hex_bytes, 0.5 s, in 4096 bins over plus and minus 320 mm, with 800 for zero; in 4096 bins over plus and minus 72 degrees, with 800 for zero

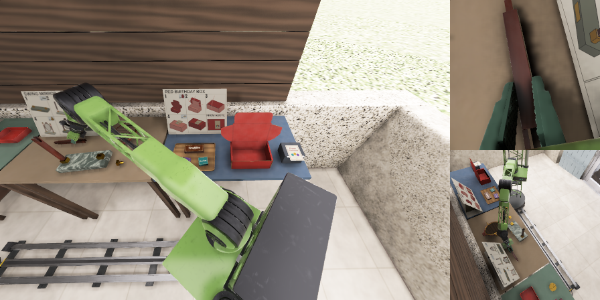R -1035 749 710, -67 74 -6, -9 0 100, 18. Base. Camera 758, 0 76 65, 100 0 0

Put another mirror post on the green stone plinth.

8DA7E26BD8098139A9FFF800800800
